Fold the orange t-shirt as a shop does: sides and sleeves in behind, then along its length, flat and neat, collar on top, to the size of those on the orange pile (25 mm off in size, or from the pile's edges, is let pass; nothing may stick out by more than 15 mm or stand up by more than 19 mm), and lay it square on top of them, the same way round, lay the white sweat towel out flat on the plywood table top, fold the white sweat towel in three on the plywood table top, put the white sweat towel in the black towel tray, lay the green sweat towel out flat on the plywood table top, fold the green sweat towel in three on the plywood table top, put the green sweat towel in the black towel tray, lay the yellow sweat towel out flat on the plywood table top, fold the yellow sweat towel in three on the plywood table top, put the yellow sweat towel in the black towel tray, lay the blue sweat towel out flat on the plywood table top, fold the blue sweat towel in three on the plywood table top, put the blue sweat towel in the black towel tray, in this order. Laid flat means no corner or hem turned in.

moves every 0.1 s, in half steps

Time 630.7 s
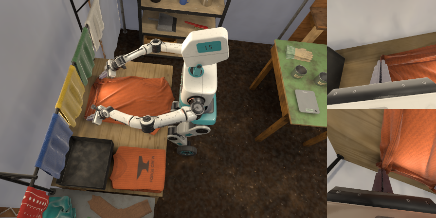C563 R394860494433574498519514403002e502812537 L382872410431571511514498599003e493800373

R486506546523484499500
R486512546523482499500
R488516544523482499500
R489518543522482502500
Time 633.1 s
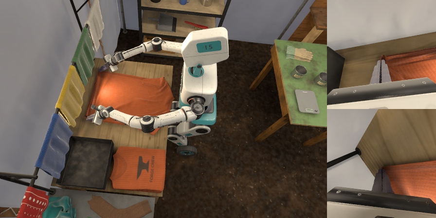C563 R388872519431572505550553431002e504814543 L382872410431571511514498599003e493800373

R499504496
R498506494 L503508501
R498506494
hold
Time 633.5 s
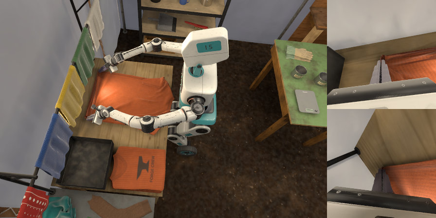C563 R388872518431572505550553431002e503814542 L382872410431571511514498599003e493800373

R499500498
hold
hold
L500500500500500500500
R500502500502500499500
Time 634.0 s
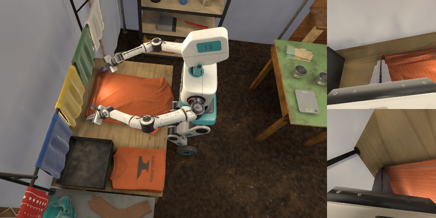C563 R388872517431572505550553431002e503814542 L382872410430571511514498599003e493800372

hold
L500504500
L500500500
hold
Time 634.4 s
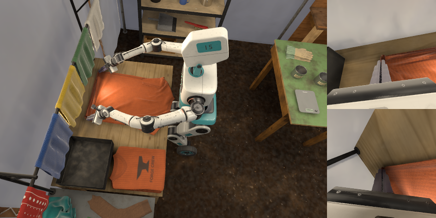C563 R388872517431572506550553432002e503814542 L382871410430571511514498599003e493800372

hold
hold
L500502500500500500521
hold
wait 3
